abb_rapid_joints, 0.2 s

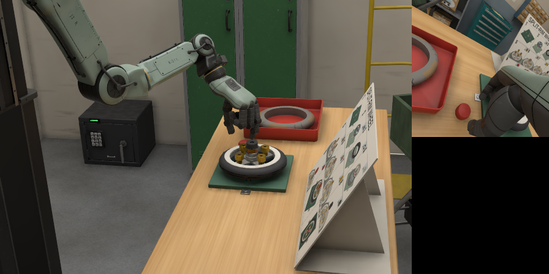R joints -74 18 79 -37 -92 81, 345 479 59, 0 -1 -100, 99 -17 0, 31, tips 19 22 149, 19 91 150, 8 52 89, -13 48 80. Torso joints 828. Camera 1049 -1080 804, -42 81 -41, 89 45 -5
MoveAbsJ [-73.7,17.6,79.0,-36.8,-91.6,80.6], vmax, fine, tool0;
g_MoveTo 30.9;
Set_thumb [19.4,21.5,148.6];
Set_index [19.4,91.0,149.8];
Set_middle [7.6,52.1,88.9];
Set_ring [-13.3,48.5,79.9];
Set_torso [827.6];

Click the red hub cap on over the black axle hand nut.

MoveAbsJ [-73.8,19.2,74.5,-36.4,-89.1,82.7], vmax, fine, tool0;
g_MoveTo 30.8;
Set_thumb [18.7,21.1,148.9];
Set_index [19.2,90.7,149.8];
Set_middle [7.7,52.1,88.4];
Set_ring [-13.3,48.5,80.0];
